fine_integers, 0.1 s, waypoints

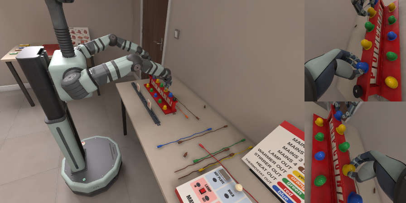R 680 -32 134, 1 0 -100, 76 64 1, 17, tips 11 23 104, 21 53 105, 5 53 105, -9 36 47. L 679 205 135, 5 3 -100, -77 64 -2, 16, tips 15 -24 105, 22 -55 105, 3 -50 105, -8 -37 47. Base. Camera 152 -857 714, 36 72 -60, 91 -40 7
67951,-3164,13442,13212,28413,71,1661,1061,2350,10379,2066,5252,10547,520,5290,10493,-880,3602,4666,67922,20547,13544,-13136,27967,58,1568,1463,-2431,10451,2204,-5482,10535,340,-5038,10450,-839,-3655,4653,0,0,0

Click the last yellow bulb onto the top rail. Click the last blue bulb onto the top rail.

67770,-3263,13657,13184,28446,-16,197,1461,4450,9679,1812,4005,10121,496,4269,10057,-900,3543,4712,67847,20369,13770,-13107,28032,48,47,1543,-4003,9942,1954,-4851,10343,471,-4257,10054,-841,-3658,4646,50,-22,-3
